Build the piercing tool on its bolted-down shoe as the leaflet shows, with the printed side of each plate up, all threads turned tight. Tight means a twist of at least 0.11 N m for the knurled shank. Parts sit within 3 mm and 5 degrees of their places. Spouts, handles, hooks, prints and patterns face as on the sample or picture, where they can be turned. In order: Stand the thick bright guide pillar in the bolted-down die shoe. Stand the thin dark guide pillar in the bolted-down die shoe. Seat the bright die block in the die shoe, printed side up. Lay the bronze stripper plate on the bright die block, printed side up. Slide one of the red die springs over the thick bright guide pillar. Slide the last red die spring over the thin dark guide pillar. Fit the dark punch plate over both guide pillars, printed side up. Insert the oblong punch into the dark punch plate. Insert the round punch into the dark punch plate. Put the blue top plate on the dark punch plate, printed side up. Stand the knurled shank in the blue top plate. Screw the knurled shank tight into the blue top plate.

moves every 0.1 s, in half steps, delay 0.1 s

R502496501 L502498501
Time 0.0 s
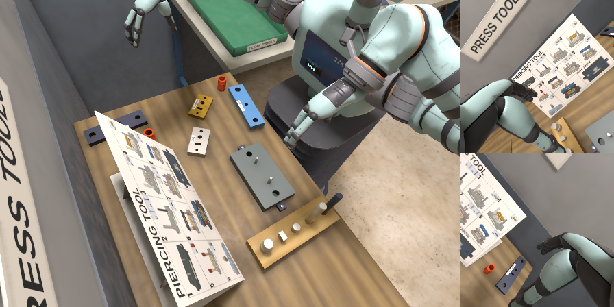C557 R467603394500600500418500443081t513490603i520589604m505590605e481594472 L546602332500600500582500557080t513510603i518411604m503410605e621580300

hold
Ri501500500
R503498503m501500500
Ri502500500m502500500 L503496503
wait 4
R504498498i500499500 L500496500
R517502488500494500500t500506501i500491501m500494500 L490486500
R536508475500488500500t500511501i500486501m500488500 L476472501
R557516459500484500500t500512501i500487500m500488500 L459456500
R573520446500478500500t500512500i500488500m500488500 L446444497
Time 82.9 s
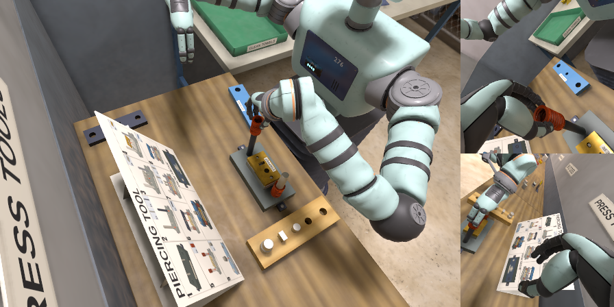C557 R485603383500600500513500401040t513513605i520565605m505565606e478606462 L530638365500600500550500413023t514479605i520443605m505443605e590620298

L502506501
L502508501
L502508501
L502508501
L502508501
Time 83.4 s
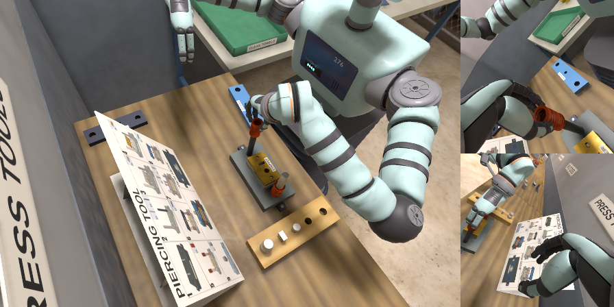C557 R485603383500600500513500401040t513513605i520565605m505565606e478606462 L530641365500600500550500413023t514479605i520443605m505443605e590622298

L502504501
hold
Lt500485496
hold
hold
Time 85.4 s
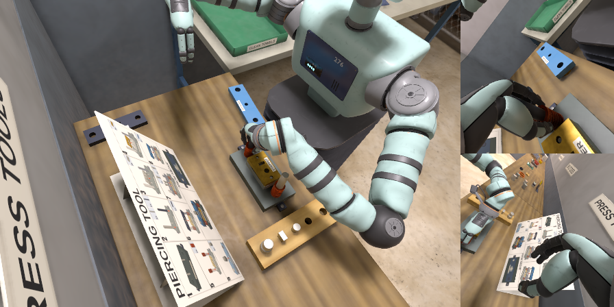C557 R485603383500600500513500401040t513513605i520565605m505565606e478606462 L530668366500600500550500413023t513479605i520443605m505443605e595642301

hold
Lt501486496m500507497
L502498501t501493499i500503500m500503499
L500496503t500501500i500499500m500500501
Lm500499500
L503496503t500501500i500498500m500498500
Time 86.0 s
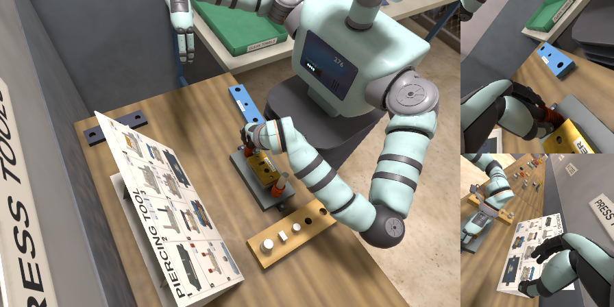C557 R485603383500600500513500401040t513513605i520565605m505565606e478606462 L530668366500600499550500413026t513481605i520442605m505442606e595642301

L503486503t500502500i500498500
L502472501t500503500i500497500m500497500
L502456501t500506500i500493500m500493500
L503442500i500495500
L503434500i500496500
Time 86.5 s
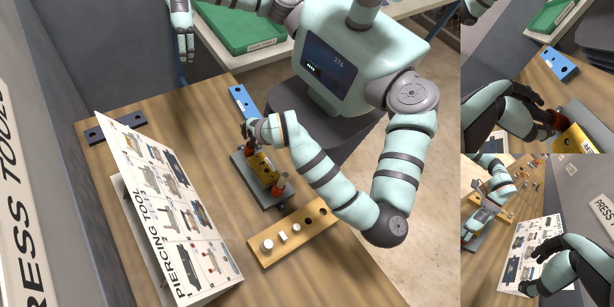C557 R485603383500600500513500401040t513513605i520565605m505565606e478606462 L530661366499600499550500413036t513485605i520437605m505436606e593638300

L502432501e484462497
L502436501
L503442503
L503452503
L502466501
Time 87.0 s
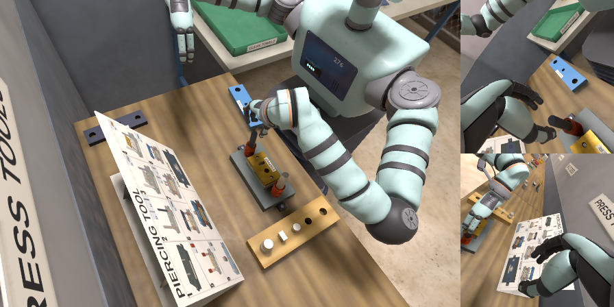C557 R485603383500600500513500401040t513513605i520565605m505565606e478606462 L530644366500600499550500413041t512487605i520434605m505434606e590626299

L503480500
hold
hold
L502498501
B500499505
B501498519
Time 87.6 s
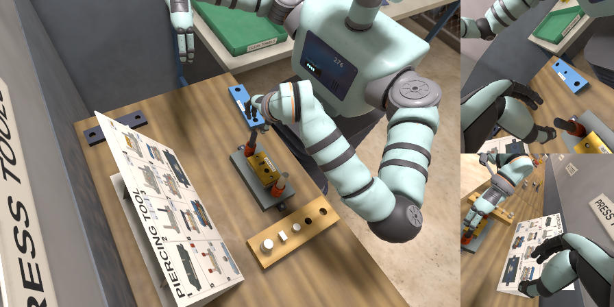C557 R485603383500600500513500401040t513513605i520565605m505565606e478606462 L530641366500600499550500413041t512487605i520434605m505434606e590622298

B502496536
B503494550
B503494559
B504494562
B504493560
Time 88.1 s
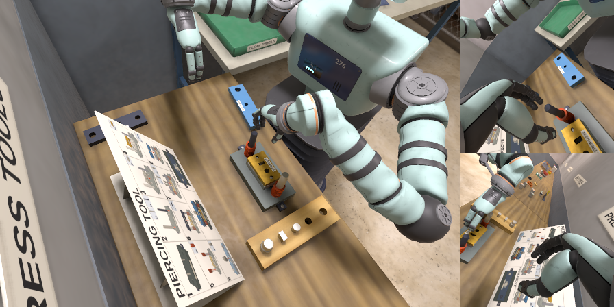C557 R490603367500600500527500404040t513513605i520565605m505565606e472606444 L538641357500600499562500421041t512487605i520434605m505434606e606622299

B503494551
B502496538
R502496503500500500500 B501498521
hold
hold
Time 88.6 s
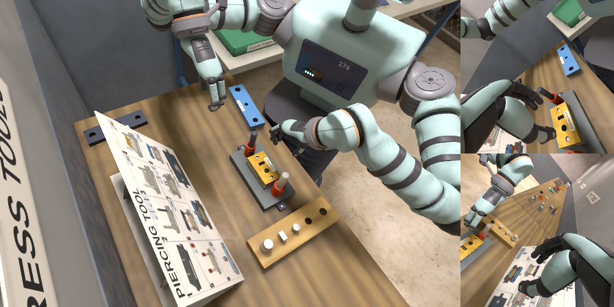C557 R499603351500600500543500410040t513513605i520565605m505565606e468606423 L548641348500600499574500433041t512487605i520434605m505434606e625622303

hold
hold
hold
R486508509t500495500i500506500m500505500
R468522520500498500500t500490500i500511500m500511500
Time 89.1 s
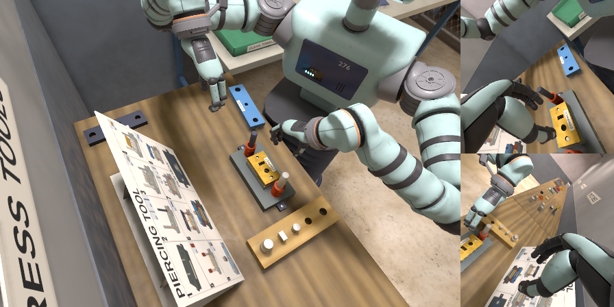C557 R499603351500600500543500410041t513512605i520565605m505566606e468606423 L548641348500600499574500433041t512487605i520434605m505434606e625622303

R448538530t500487500i500513500m500513500
R432550538500498500500
R422554542500496500500
R421556543501496502500e491550549
R422558542501496502500
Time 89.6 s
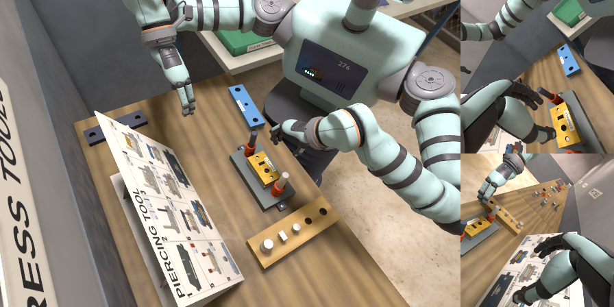C557 R481616360501600499546499411067t512499605i520579606m505579606e464615436 L548641348500600499574500433041t512487605i520434605m505434606e625622303

R422558542501496502500
R422556542501496502500
R422556542
R422556542501498502500
R422556542501496502500e505534516
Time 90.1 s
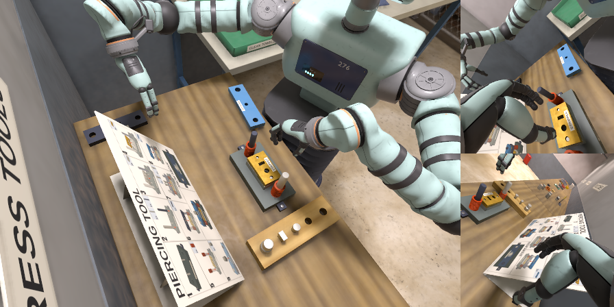C557 R459633371500600499548499413068t512499605i520579605m505579606e464627449 L548641348500600499574500433041t512487605i520434605m505434606e625622303

R424558541
R425562538501496502500
R428566536
R433570536501498502500
R442574532501498502500
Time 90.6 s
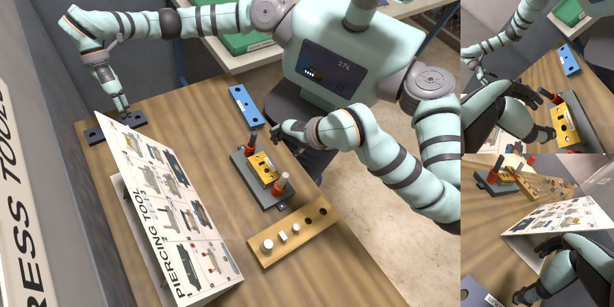C557 R437652382500600499551499414068t512499605i520579605m505579606e465635453 L548641348500600499574500433041t512487605i520434605m505434606e625622303

R452578526501498502500
R467576519501498502500
R480566510
R492546505
R498528501
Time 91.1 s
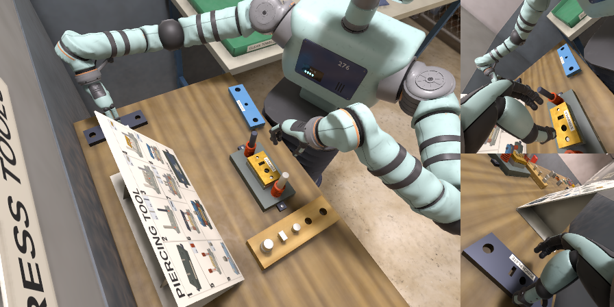C557 R426672388501600500553499415068t512499605i520579605m505579606e467642451 L548641348500600499574500433041t512487605i520434605m505434606e625622303

R503512501501500502500
hold
hold
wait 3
R503494498
hold
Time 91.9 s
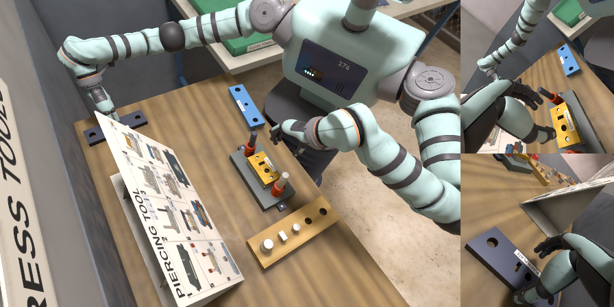C557 R426675388500600500553500415068t512499605i520579605m505579606e468644450 L548641348500600499574500433041t512487605i520434605m505434606e625622303

hold
hold
R506508501
R506520501
R506522501500498500500
R504520502
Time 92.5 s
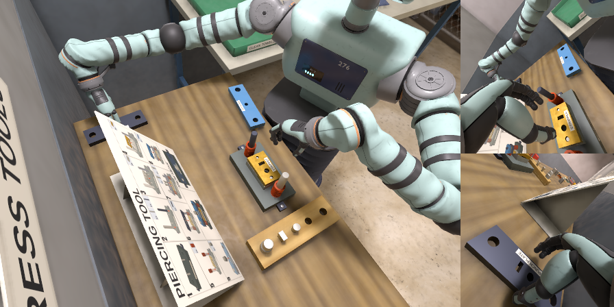C557 R426678388500600500553500415068t512499605i520579605m505579606e468645450 L548641348500600499574500433041t512487605i520434605m505434606e625622303

R503516501
R503512501
hold
hold
Rt500502500i500498500m500498500
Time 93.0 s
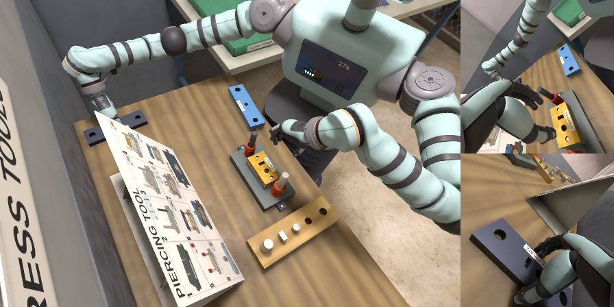C557 R426683388500600500554500416068t512499605i520579605m505579606e469647449 L548641348500600499574500433041t512487605i520434605m505434606e625622303

Rt500504500i500496500m500496500
Rt500504500i500496500m500496500
Rt500504500i500496500m500496500
Rt500504500i500496500m500495500
Rt500504500i500496500m500495500
Rt500504500i500496500m500495500
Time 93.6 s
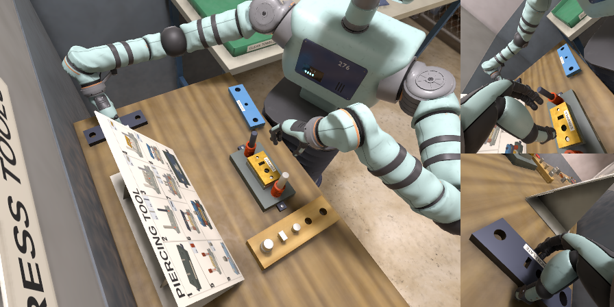C557 R426683388500600500554500416057t513504605i520574605m505574606e469647449 L548641348500600499574500433041t512487605i520434605m505434606e625622303

Rt500504500i500495500m500500499
Rt500504500i500501500
Rt501512500i499495500m500493499
Rt501525496i499488499m500486497
Rt503535491i498481497m500481495
R504494500
R504478500t503535490i498480497m499480495
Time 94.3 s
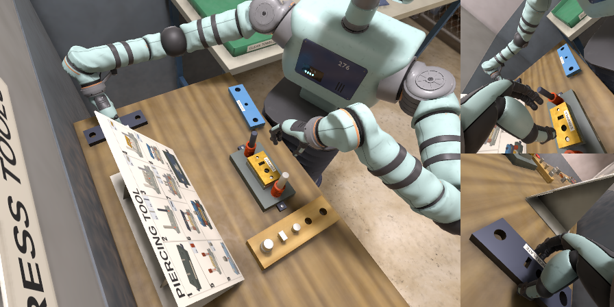C557 R426683388500600500554500416049t513509605i520571605m505571605e469647449 L548641348500600499574500433041t512487605i520434605m505434606e625622303

R503462501i499481497
R503452501
R507454500
R508458502
R506470501
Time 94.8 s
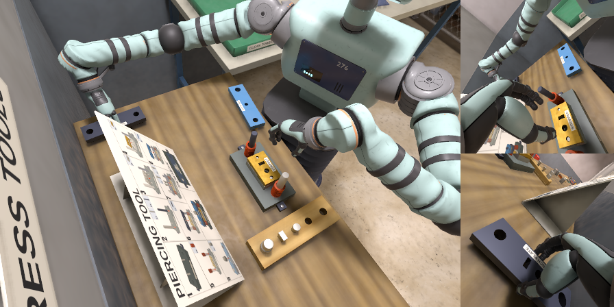C557 R426677388500600500554500416048t513509605i520570605m505570605e468645450 L547641348500600499574499433041t512487605i520434605m505434606e625622303

hold
hold
R506486501
R506476501e502490492 L507488503e501486502
R507462503e502472492 L507476503e506464506
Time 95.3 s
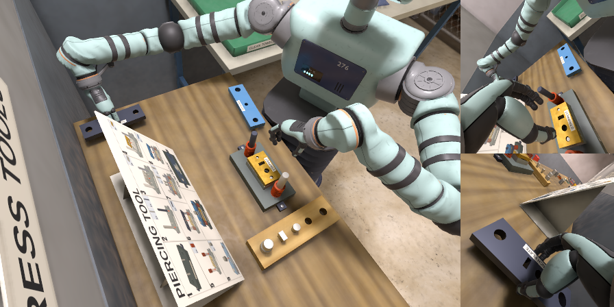C557 R426675388500600500554500416048t513509605i520570605m505570605e468644450 L547641348500600499574499433041t512487605i520434605m505434606e625622303

R507450503498500501500e505452492 L507462503e508450509
R507442503t501535490m500481495e505442490 L509454504498500501500e509444511
R508434502e504440488 L507446503e508440512
R506442501e505444485 L504452500e505448511
R504450500e506448484 L504458500e505456511
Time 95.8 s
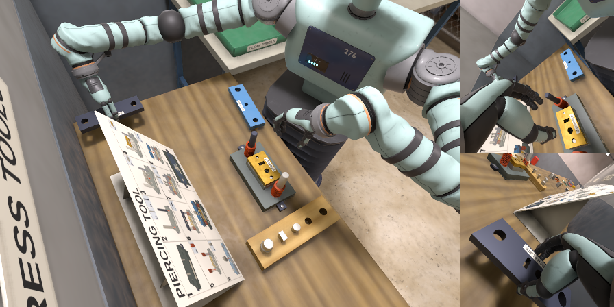C557 R426664388500600499554499416048t513509605i520570605m505570605e469632450 L548630349500600498574499433041t512487605i520434605m505434606e628608305

R504452500e506450484 L504460500e504458510
R504450500e505450485 L504462500e504460510
R506452501e506454487 L506464501e503464508
R508452502e506456487 L507464503e501466509
R508454502e508454486 L506464501e501464509
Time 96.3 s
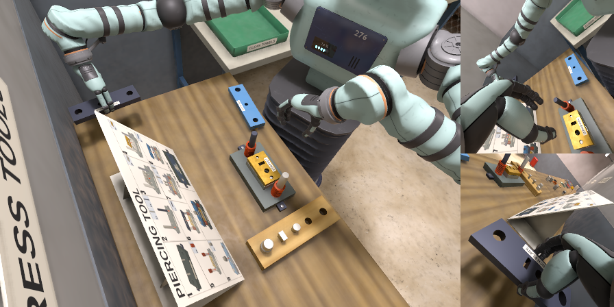C557 R426654388500600499554499416048t512509605i520570605m505570605e470620448 L548620349500600499574499433041t512487605i520434605m505434606e630595307

R506450501e506448484 L504460500e501460509
R506450501e505448482 L506460501e501462509
R507448500e505448482 L506462501e500462507
R507450500e505448482 L504462500e500460507
R506452501e505448482 L504460500e500460507
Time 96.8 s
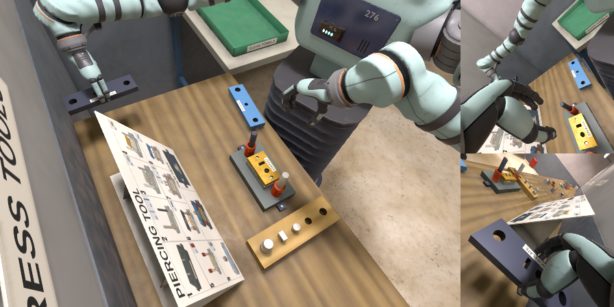C557 R426644388500600499554499416048t512509605i520570605m505570605e472608446 L547610349500600499574499433041t512487605i520434605m505434606e631584310

R506452501e505450482 L506460501e500462507
R507456500e507452481 L506468501e500466504
R507466500501500502500e507458481 L507478500e500474504
Re505478482 L507490500e499488503
Le494498502
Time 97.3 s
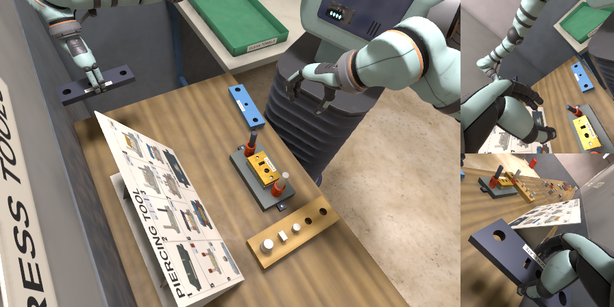C557 R426636388500600500554500416048t512509605i520570605m505570605e474596443 L547601348500600499574499433041t512487605i520434605m505434606e632573311

hold
hold
Rt504535490 L506494501
R511482502500500500500 L507494503501500502500
R528484503500494500500
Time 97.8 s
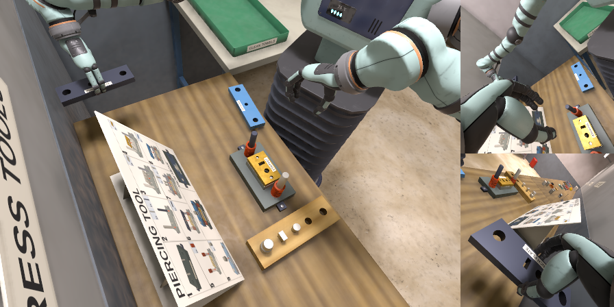C557 R426636388500600500554500416048t512509605i520570605m505570605e474596442 L547601348500600499574499433041t512487605i520434605m505434606e632573311

R547484503500486500500 L507494500500500500500
R571486504500478500500 L507496500
R591486506500472500500
R604484507500466500500e511534543
R609484504499464498500e509524537
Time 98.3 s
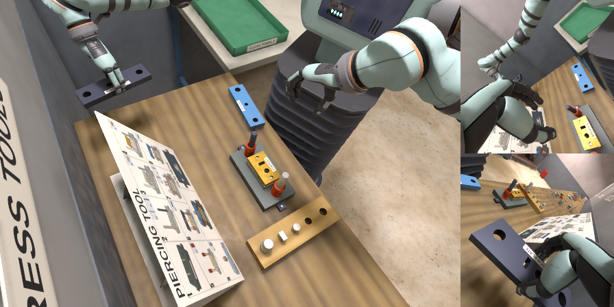C557 R440636388499600500566501425048t513509605i520570605m505570605e476606451 L547601348500600499574499433041t512487605i520434605m505434606e632573311

R610488501501464497500e509518530
R608490503501464497500e507516519
R608490498501462497500e506512510
R608490491501462497500e505508497
R606490485501462497500e505508482
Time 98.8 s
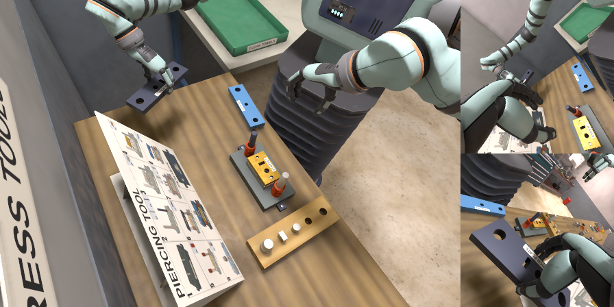C557 R468636389499600500588501452048t514509605i520570605m505570605e479612459 L547601348500600499574499433041t512487605i520434605m505434606e632573311

R607490478499462498500e507508470
R604490470499462498500e505506456 L506496501
R602490464501462497500e509504442
R598490457502462499500e512502429
R594488450500462500500e516498421
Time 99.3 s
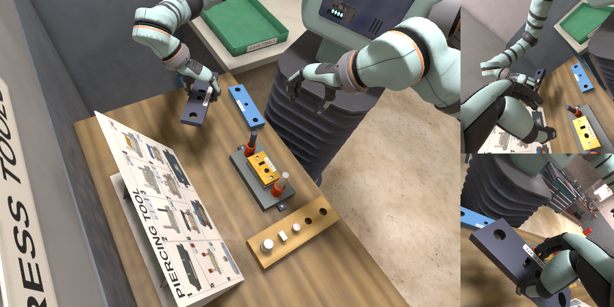C557 R496637382500600500599500486048t514509605i520570605m505570605e481616450 L547601348500600499574499433041t512487605i520434605m505434606e631573311

R591490445499464498500t501535490e523496412
R587490440499464498500e529492408
R586490438498464501500e537488405
R584492438498466501500e545484407
R580496440500466500500e553484412
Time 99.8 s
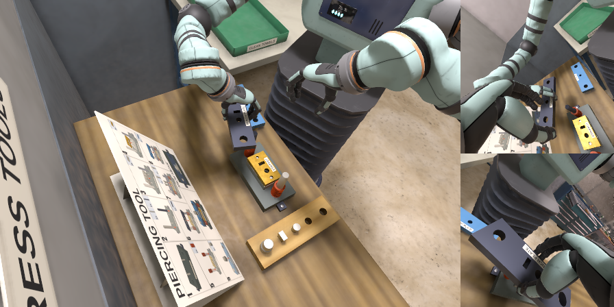C557 R520638366500600500598500521048t513509605i520570605m505570605e489615426 L548601348500600499574499433041t512487605i520434605m505434606e631573311

R575502443499468498500e559484418
R564508452497474499500e549482436
R550512466498480501500e540482451
R530514481498488501500e530494472
R513510494497494499500e519502488
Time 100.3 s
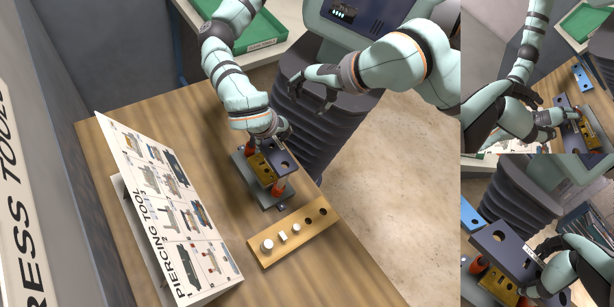C557 R538642351499600501588500547048t512509605i520570605m505570605e503611406 L548601348500600499574500433041t512487605i520434605m505434606e631573311

R504502502e508502497
Re501498497
hold
hold
hold
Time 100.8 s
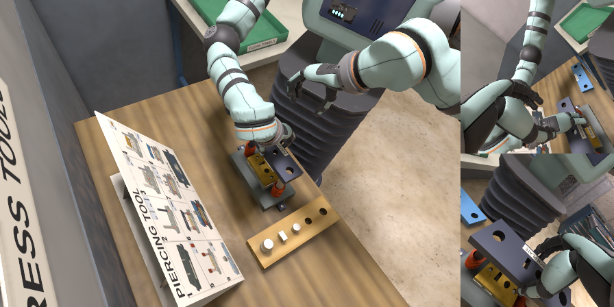C557 R540645350500600500587500550048t512509605i520570605m505570605e506613405 L548601348500600499574500433041t512487605i520434605m505434606e631573311

R499492503
R498496504
R497498507
R497498507
R500498504500500500500
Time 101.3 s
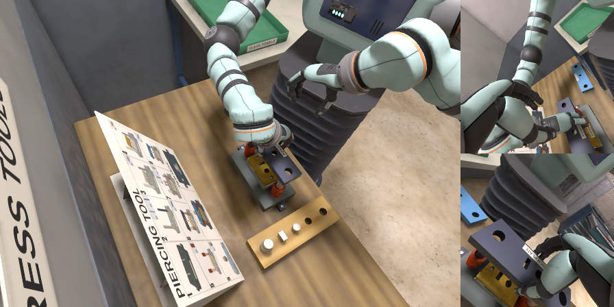C557 R539647350500600500587500550048t512509605i520570605m505570605e506613406 L548601348500600499574500433041t512487605i520434605m505434606e631573311

R502498503
R502498503e499496498
R500500504e499496498
R499500503t504536490m499481496e499496498
R501500502e499496498
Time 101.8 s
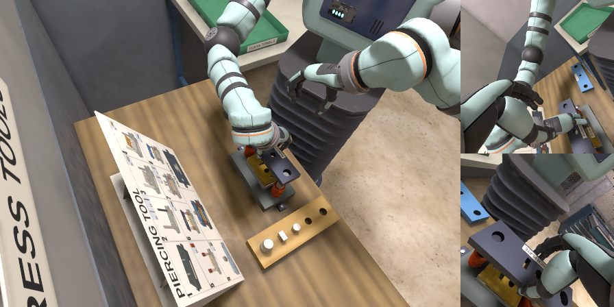C557 R539650350500600500587500550048t512509605i520570605m505570605e506615406 L548601348500600499574500433041t512487605i520434605m505434606e631573311

R502498503500502500500e499496498
R502498503e500498500
R502500503e502498499
R500500504e503502501
R500498504498502501500e503502501
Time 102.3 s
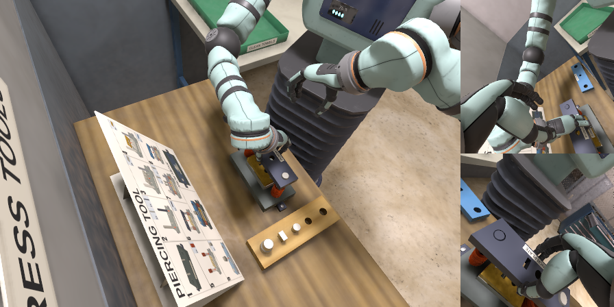C557 R539653350500600500587500549048t513509605i520570605m505570606e507615406 L548601348500600499574500433041t512487605i520434605m505434606e631573311

R502498503e500498500
R502498503e499496498
R500500504e500496496
R499500503e501496497
R501500502e500496496
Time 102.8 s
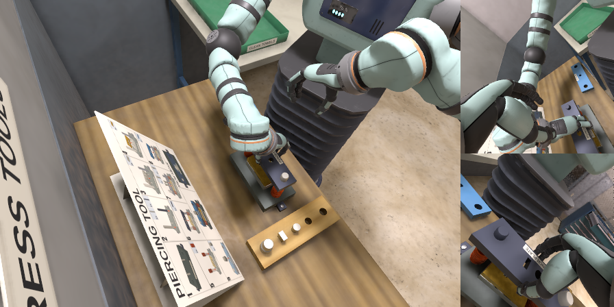C557 R539656350500600500588500548048t513509605i520570605m505570606e507616407 L548601348500600499574500433041t512487605i520434605m505434606e631573311

R502500503500500500500e500496496
R500498504e499496498
R500498504e501496497
R500500504e503500498
R502500503e503500498
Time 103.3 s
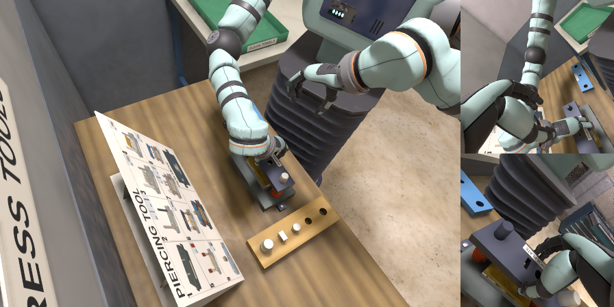C557 R539659350500600500587500548048t513509605i520570605m505570606e507617407 L548601348500600499574500433041t512487605i520434605m505434606e631573311

R501498502e502500496
R499498503e503500498
R500500504e503500498
R502498503e503498498
R502500503e503500498
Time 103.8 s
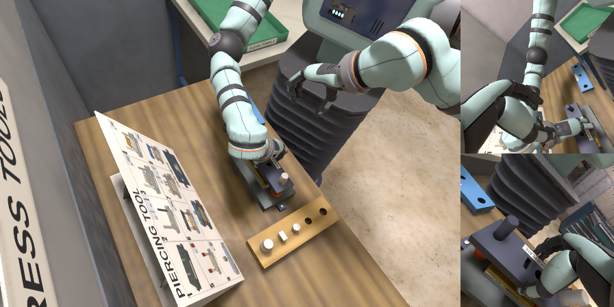C557 R539662350500600500588500548048t513509605i520570605m505570606e509618407 L548601348500600499574500433041t512487605i520434605m505434606e631573311

R499496503e502498496
Re501496497
hold
hold
R504496502t502526495i499487499m500487497 Lt500495499i500503500m500504499
R507492500t501508500i500496500m500496500 Lt500493499i500505500m500506499
